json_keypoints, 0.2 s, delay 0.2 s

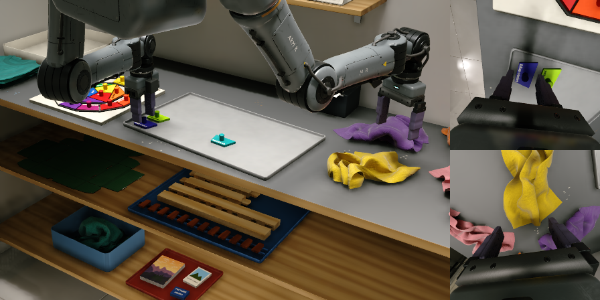R 607 -236 124, 0 0 -100, 15 99 0, 94. L 273 375 38, 0 0 -100, 96 27 0, 47. Base. Camera -629 -980 768, 59 66 -46, 75 -66 2
{"right": {"points": [606.7, -235.9, 243.7, 598.0, -292.0, 123.6, 615.3, -179.4, 123.8]}, "left": {"points": [273.3, 375.0, 157.5, 305.7, 384.0, 37.5, 241.1, 365.9, 37.5]}, "base": [0.0, 0.0, 0.000]}

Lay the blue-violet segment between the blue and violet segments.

{"right": {"points": [606.9, -236.1, 243.8, 598.2, -292.2, 123.7, 615.5, -179.5, 123.9]}, "left": {"points": [273.3, 374.2, 146.5, 283.1, 376.8, 26.5, 263.8, 371.4, 26.5]}, "base": [-0.1, 0.0, 0.000]}
